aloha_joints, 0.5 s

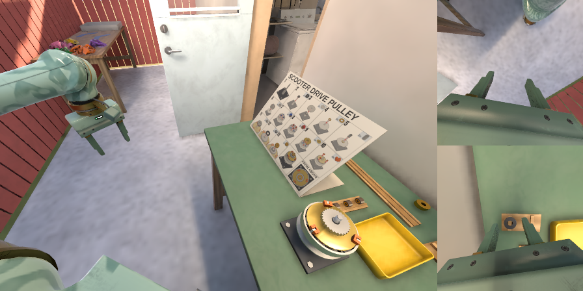R joints 93 61 -99 67 118 -107 -4, 486 -543 73, -19 -18 -97, -70 72 0, 49. L joints 97 89 -84 116 131 -117 136, 372 450 182, 0 0 -100, -94 34 0, 67. Torso joints 322. Base. Camera 150 28 521, 67 25 -70, 35 -94 0
[1.697, 1.557, -1.465, 2.024, 2.291, -2.036, 2.369, 0.61, 1.616, 1.070, -1.732, 1.162, 2.062, -1.873, -0.064, 0.45, 0.322, 0.000, 0.000, 0.000]

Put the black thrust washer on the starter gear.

[1.697, 1.557, -1.465, 2.023, 2.292, -2.036, 2.369, 0.61, 1.583, 1.055, -1.722, 1.121, 2.038, -1.818, -0.090, 0.45, 0.322, 0.000, 0.000, 0.000]
